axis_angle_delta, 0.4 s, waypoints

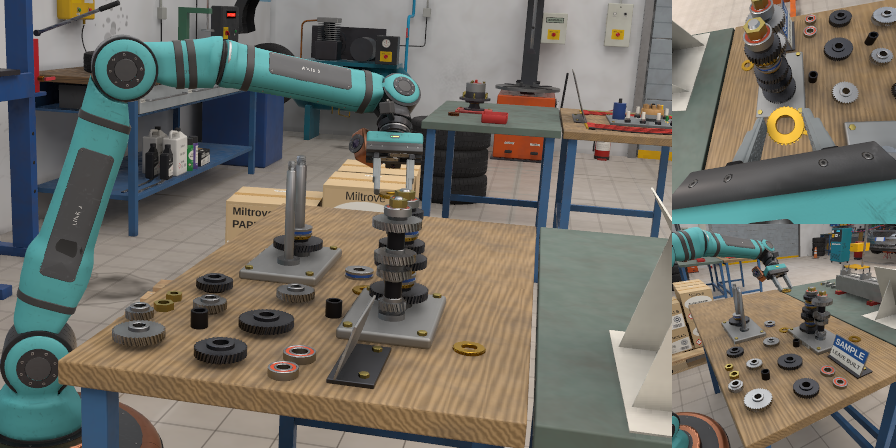R 724 177 204, 13 -70 -70, -98 -17 0, 50. Base. Camera 983 -1557 536, -20 95 -23, 97 22 5

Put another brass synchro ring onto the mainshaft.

position: -14.4 7.1 5.7; rotation: 0.01 0.00 1.00 3.0; gripper: 3.9
base: 0.0 0.0 0.0
